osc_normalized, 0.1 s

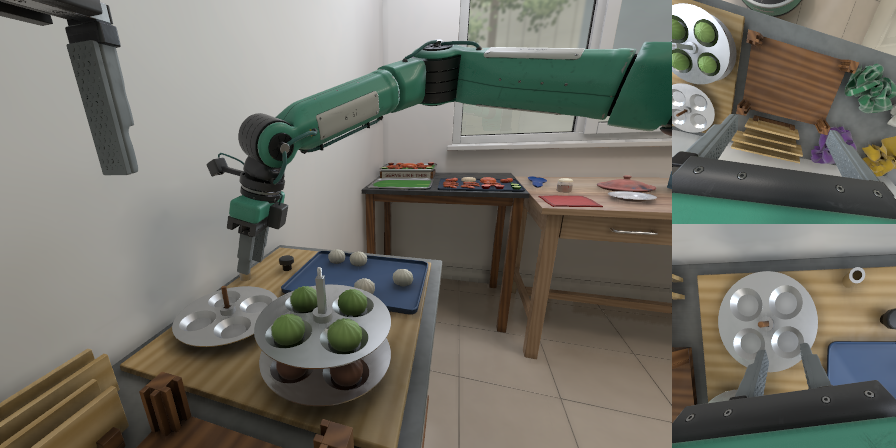R 738 -136 943, 27 3 -96, 7 -100 -1, 40. L 639 205 1151, 0 0 -100, 0 100 0, 110. Base. Camera 449 302 1164, 27 -91 -31, -96 -27 -5

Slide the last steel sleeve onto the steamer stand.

[0.095, -0.094, -0.039, 0.009, -0.062, 0.000, 0.27, 0.000, 0.000, 0.000, 0.000, 0.000, 0.000, -1.00, 0.000, 0.000, 0.000]
